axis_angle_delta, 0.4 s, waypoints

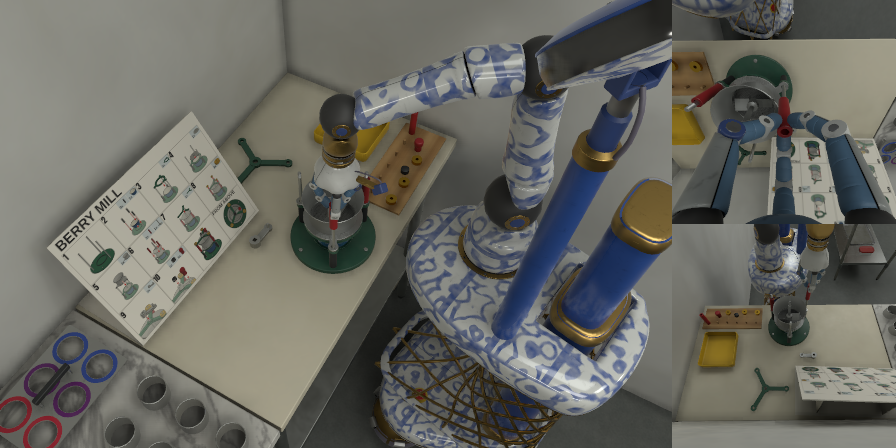R 326 230 238, 4 2 -100, 32 95 3, 11, tips 0 -11 145, 11 7 146, -14 8 146. Base. Camera -158 788 1222, 38 -44 -82, -75 -66 1

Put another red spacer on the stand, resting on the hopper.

position: 0.0 -0.1 -5.0; gripper: 0.0; thumb: 0.0 1.3 -0.8; index: -1.8 -0.9 -1.0; middle: 2.0 -1.1 -1.3
base: 0.0 0.0 0.0
